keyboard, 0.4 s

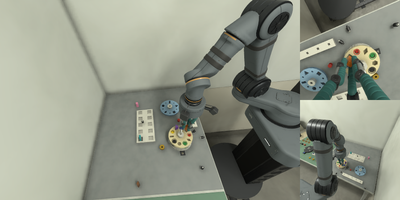R 129 623 368, -1 100 0, 41 0 -91, 16. Base. Camera 711, -7 74 67, 100 9 0

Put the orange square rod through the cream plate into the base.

> f10 x6
